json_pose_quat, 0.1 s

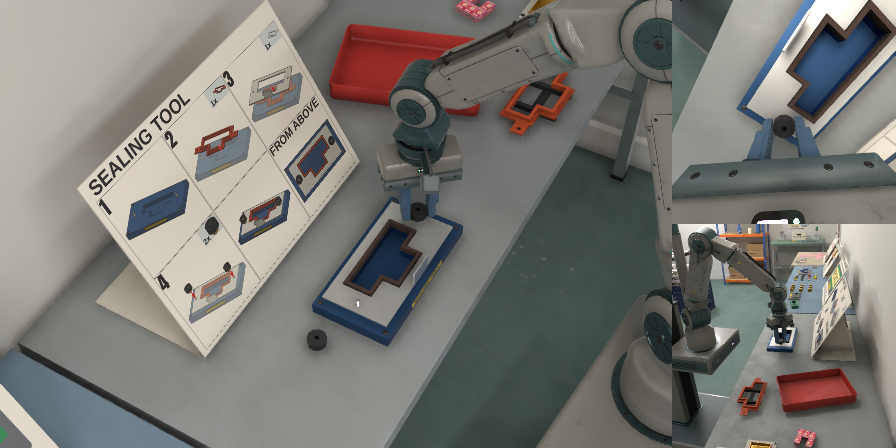R 484 -15 48, -1 1 -100, 68 73 0, 26. Base. Camera -48 834 1194, 41 -50 -76, -80 -60 -3
{"arm": {"position": [0.484, -0.015, 0.048], "rotation": [0.006, -0.365, -0.931, -0.002], "gripper": 0.026}, "base": [0.000, 0.000, 0.000]}

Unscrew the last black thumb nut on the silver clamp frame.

{"arm": {"position": [0.484, -0.015, 0.050], "rotation": [0.002, -0.315, -0.949, -0.003], "gripper": 0.037}, "base": [0.000, 0.000, -0.001]}
